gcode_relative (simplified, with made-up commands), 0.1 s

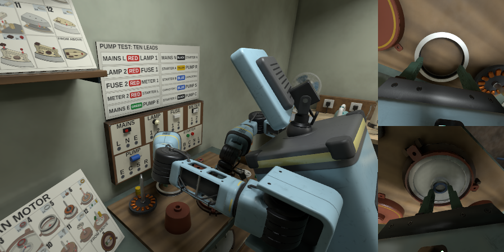R 403 4 51, 18 19 -97, -71 71 1, 33. L 619 69 67, -1 -1 -100, -26 97 0, 85. Base. Camera -31 664 651, 63 -70 -33, -74 -67 1

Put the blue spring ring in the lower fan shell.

T1 G91 G1 X-0.3 Y0.5 Z-0.9 A0.0 B0.0 C0.0 S30.8
